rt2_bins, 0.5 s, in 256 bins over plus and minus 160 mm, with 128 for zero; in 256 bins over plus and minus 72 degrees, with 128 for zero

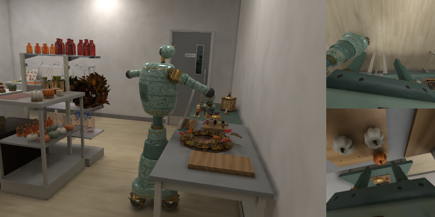R 533 -112 111, 30 37 -88, -77 64 1, 58. L 196 500 324, 0 0 -100, 83 55 0, 80. Base. Camera -1072 -1949 683, 49 85 -22, 87 -49 4

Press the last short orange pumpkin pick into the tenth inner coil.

0 134 136 99 127 127 128 121 128 128 128 128 128 128 70 128 128 128
